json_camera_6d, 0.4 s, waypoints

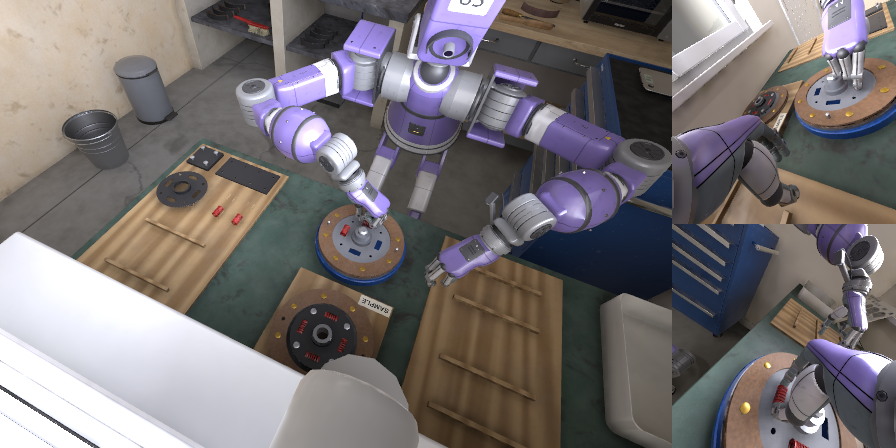R 87 -7 855, -8 59 80, 90 38 -20, 13, tips 15 27 124, 15 65 126, 6 45 62, -10 43 56. L 246 117 754, -7 59 80, 93 -25 27, 43, tips 14 -18 124, 23 -75 126, 6 -76 126, -10 -40 66. Base. Camera 730, 7 -59 -80
{"right": {"position": [0.087, -0.007, 0.855], "rotation": [0.424, -0.709, 0.564, 0.902, 0.384, -0.196], "gripper": 0.013, "thumb": [0.015, 0.027, 0.124], "index": [0.015, 0.065, 0.126], "middle": [0.006, 0.045, 0.062], "ring": [-0.010, 0.043, 0.056]}, "left": {"position": [0.246, 0.117, 0.754], "rotation": [-0.360, -0.766, 0.532, 0.930, -0.252, 0.268], "gripper": 0.043, "thumb": [0.014, -0.018, 0.124], "index": [0.023, -0.075, 0.126], "middle": [0.006, -0.076, 0.126], "ring": [-0.010, -0.040, 0.066]}, "base": [0.000, 0.000, 0.000]}

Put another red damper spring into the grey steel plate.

{"right": {"position": [0.087, -0.007, 0.855], "rotation": [0.424, -0.708, 0.564, 0.902, 0.384, -0.196], "gripper": 0.013, "thumb": [0.015, 0.026, 0.124], "index": [0.015, 0.065, 0.126], "middle": [0.006, 0.045, 0.062], "ring": [-0.010, 0.042, 0.056]}, "left": {"position": [0.246, 0.117, 0.755], "rotation": [-0.366, -0.767, 0.527, 0.928, -0.257, 0.271], "gripper": 0.043, "thumb": [0.014, -0.018, 0.124], "index": [0.023, -0.076, 0.126], "middle": [0.006, -0.076, 0.126], "ring": [-0.010, -0.040, 0.065]}, "base": [0.000, 0.000, 0.000]}
